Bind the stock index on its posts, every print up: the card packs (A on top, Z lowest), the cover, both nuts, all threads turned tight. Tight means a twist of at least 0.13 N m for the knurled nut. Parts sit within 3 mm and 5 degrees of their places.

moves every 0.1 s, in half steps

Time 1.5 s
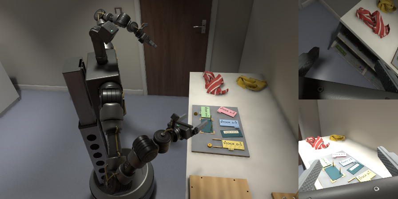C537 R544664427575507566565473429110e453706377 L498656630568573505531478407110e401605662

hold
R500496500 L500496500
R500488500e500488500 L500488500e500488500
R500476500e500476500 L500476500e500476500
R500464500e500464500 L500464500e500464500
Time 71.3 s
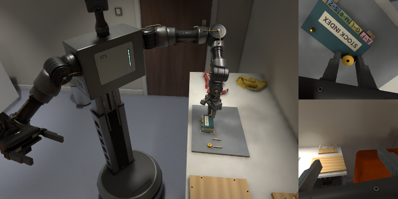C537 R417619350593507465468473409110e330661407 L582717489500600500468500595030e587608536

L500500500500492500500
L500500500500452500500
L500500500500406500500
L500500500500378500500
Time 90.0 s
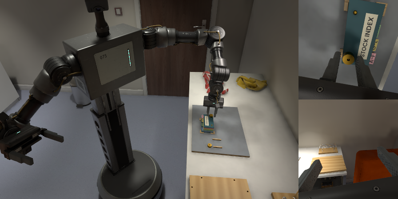C537 R417619350594507465468473409110e330661407 L582716489500600500401500515030e586612539

L499500498500374500500
L498500501500376500500
L500498500502374499500
L501500502502374499500e499508504
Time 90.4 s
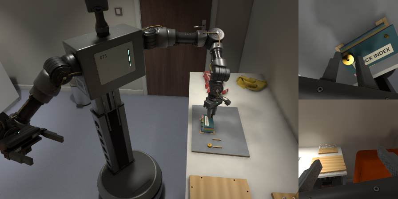C537 R417619350594507465468473409110e330661407 L582716489500600500425500434030e586614540

L500500500500374500500
L500500500500372500500
L500500500500372500500
L500500500502372499500e499508502
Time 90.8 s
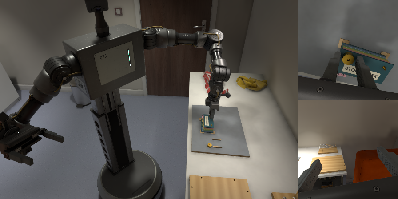C537 R417619350594507465468473409110e330661407 L582716489500600500503500400030e586617542

L500500500502374499500
L500500500502374499500
L498500501500372500500e499506504
L500500500500374500500
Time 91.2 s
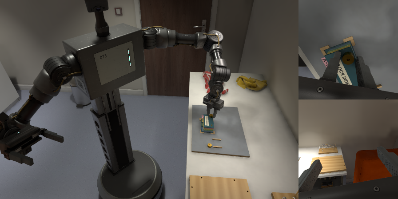C537 R417619350593507465468473409110e330661407 L582716489500600500579500439030e585618542

L500500500500374500500
L500500500500372500500
L500500500500374500500
L500500500500372500500e499506502
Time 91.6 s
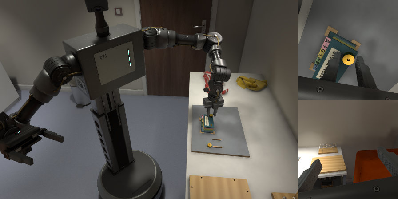C537 R417619350594507465468473409110e330661407 L582716489500600500597500522030e585621544

L500500500502374499500
L500500500500380500480
L500500500500422500500
hold
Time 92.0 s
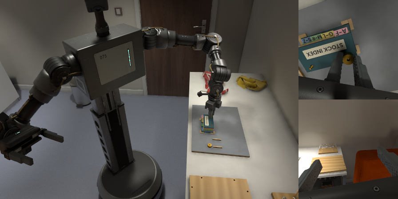C537 R417619350594507465468473409110e330661407 L582716489500600500562500578021e585622544

hold
L500500500500500500500
hold
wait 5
L500502500500542500500
